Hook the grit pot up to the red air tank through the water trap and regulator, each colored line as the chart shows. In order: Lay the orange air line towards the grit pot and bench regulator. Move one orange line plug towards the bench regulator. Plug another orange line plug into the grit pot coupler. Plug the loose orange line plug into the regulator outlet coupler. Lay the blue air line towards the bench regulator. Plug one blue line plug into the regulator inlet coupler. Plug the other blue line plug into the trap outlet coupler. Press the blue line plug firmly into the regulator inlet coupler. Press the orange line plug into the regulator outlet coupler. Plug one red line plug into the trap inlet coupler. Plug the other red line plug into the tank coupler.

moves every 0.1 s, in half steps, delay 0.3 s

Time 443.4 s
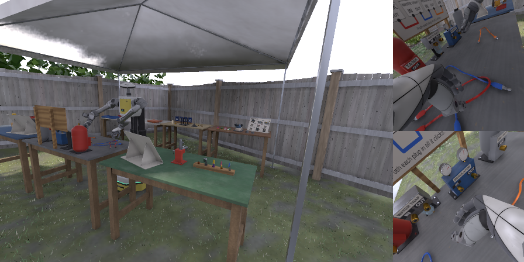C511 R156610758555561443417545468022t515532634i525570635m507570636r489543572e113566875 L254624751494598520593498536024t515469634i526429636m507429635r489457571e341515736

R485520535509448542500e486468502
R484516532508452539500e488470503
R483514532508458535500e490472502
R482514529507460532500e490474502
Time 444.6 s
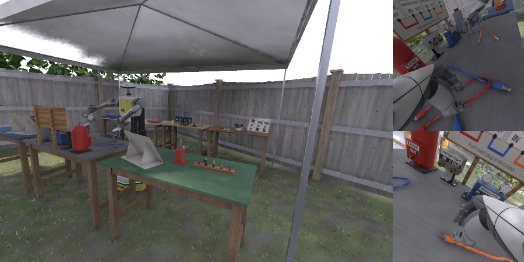C511 R145623778514599497466502406022t515532634i525570635m507570636r489543572e105548878 L253624751494598520593498536024t515469634i526429636m507429635r489457571e341515736

hold
hold
R504516502t500498500i500502500m500502500
R505532503
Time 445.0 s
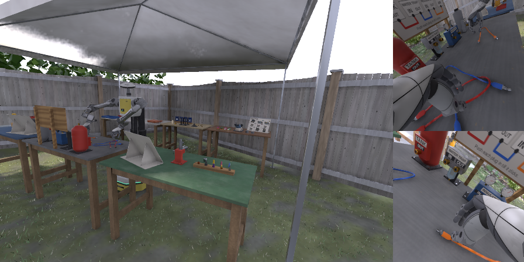C511 R143624780509600499472502404022t515532634i525570635m507570636r489543572e105547878 L253624751494598520593498536024t515469634i526429636m507429635r489457571e341515736

R505544503500498500500
R505550503t500499500
R505552503
R507548503
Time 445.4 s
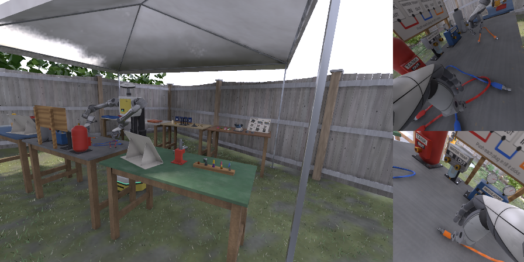C511 R144627780509600499472502404024t515531634i525571635m507571636r489543572e106549878 L253624751494598520593498536024t515469634i526429636m507429635r489457571e341515736

R504538502501500503500
R504526502
R504512502
hold
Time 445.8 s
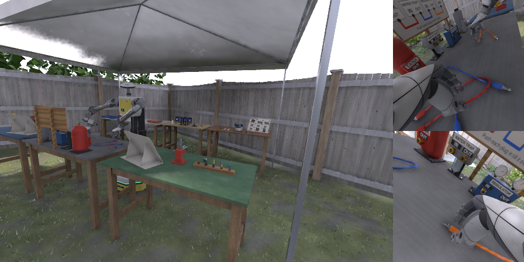C511 R145638780509600500473502404026t515530634i525572636m507572636r489543572e108556877 L253624751494598520593498536024t515469634i526429636m507429635r489457571e341515736

hold
R504502502t501504500i500496500m500497500
R506504501t501505500i500495500m500495500
Rt501505500i500495500
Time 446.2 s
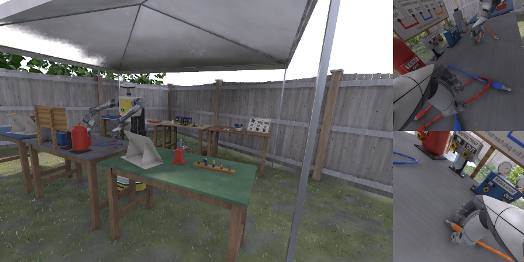C511 R145642780508600500473502404026t515530634i525572636m507571635r489543572e109558877 L254624751494598520593498536024t515469634i526429636m507429635r489457571e341515736

Rt501504500i500495500m500497501
Rt501504500i500494500m500497501
Rt501504500i500494500m500496501
R502504505501500498500t500499500i500499500m500496501
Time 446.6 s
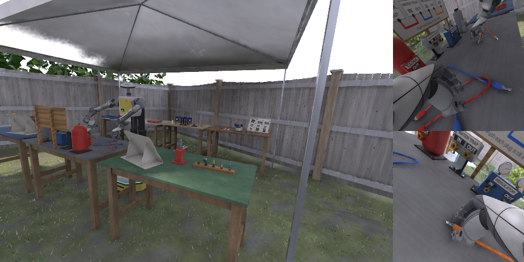C511 R145642780508600500473502404016t516535634i525567636m507567634r489543572e109558876 L254624751494598520593498536024t515469634i526429636m507429635r489457571e341515736

Rt500503499i500497499m500501500
R502504505t501514496i499493497m500497498r500500498
R502500505t503525491i498488495m499492496r500500497
R503482504t503530488i497485494m499488495r500500497
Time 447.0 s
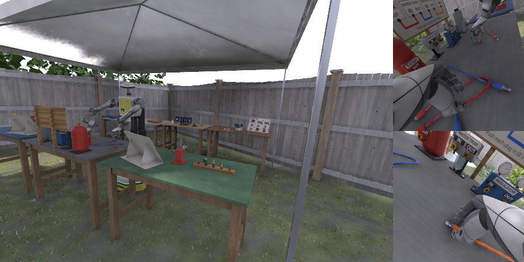C511 R145642780508600500473502404013t516534635i526564636m507563635r489543572e109558876 L254624751494598520593498536024t515469634i526429636m507429635r489457571e341515736

R501458503t503528488r500500497
R492428503496504500500t503528489r500500497
R485406504492508503500t503528489r500500497
R475398506487514505500t503527488r500500497
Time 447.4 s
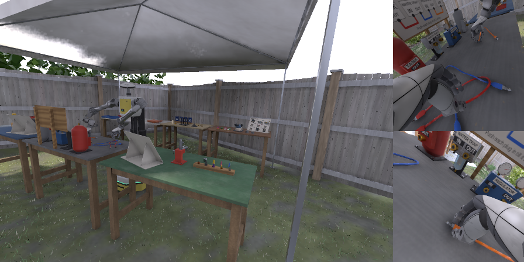C511 R145639780509600500473502404009t516538634i526563635m507563634r489543569e109557877 L253624751494598520593498536024t515469634i526429636m507429635r489457571e341515736

R465398508484520506500t503527488r500501497e489456537
R458402509480524508500t503527488r500501497
R455404510480526510500t503527489i497485494m499488494r500501497
R454404509481526513500t503527489r500501498
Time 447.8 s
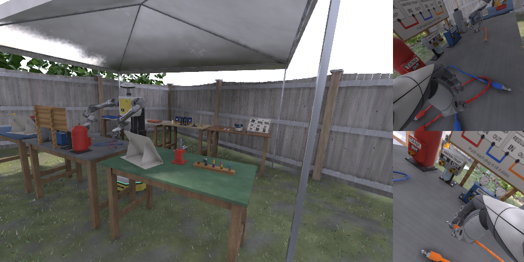C511 R141620780506599492466494406009t516538634i526563635m507563635r489543565e105547881 L253624751494598520593498536024t515469634i526429636m507429635r489457571e341515736

R455404510481526513500t503527489
R454404507481526513500t503527488r500502499
R452408508482528514500t503527488
R445424509486530511500t502527488
